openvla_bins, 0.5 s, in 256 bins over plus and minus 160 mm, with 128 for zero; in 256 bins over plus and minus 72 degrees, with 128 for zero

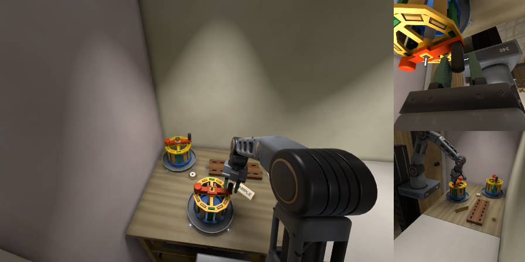R 147 240 608, -15 95 27, 93 23 -29, 34. Base. Camera 769, 0 -81 -59

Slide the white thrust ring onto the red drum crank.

107 73 119 133 137 130 146 128 128 128
